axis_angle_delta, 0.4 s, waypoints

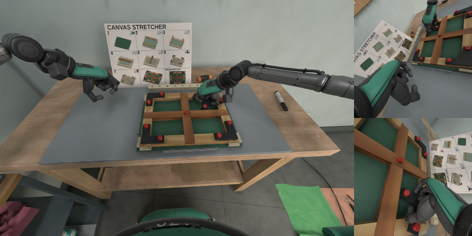R 562 -168 31, 17 -18 -97, 43 90 -9, 24, tips 17 20 107, 17 74 107, 7 44 74, -10 40 66, -21 39 59. L 493 222 147, -1 0 -100, -71 71 0, 13, tips 17 -27 107, 18 -67 108, 7 -43 74, -10 -40 66, -22 -39 60. Base. Head -3 46. Camera 113 -5 466, 64 -4 -76, -5 -100 0

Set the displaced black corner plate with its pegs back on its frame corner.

right position: 0.1 -0.1 -0.1; rotation: -0.45 -0.79 -0.43 0.1; gripper: 1.7; thumb: 0.0 0.5 0.0; index: 0.0 -0.5 0.0; middle: 0.0 0.0 0.0; ring: 0.0 0.0 0.0; little: 0.0 0.0 0.0
left position: 0.0 0.0 0.0; gripper: 1.4; thumb: 0.0 0.0 0.0; index: 0.1 0.0 0.0; middle: 0.0 0.0 0.0; ring: 0.0 0.0 0.0; little: 0.0 0.0 0.0
base: 0.0 0.0 0.0
head: 0.1 -0.1
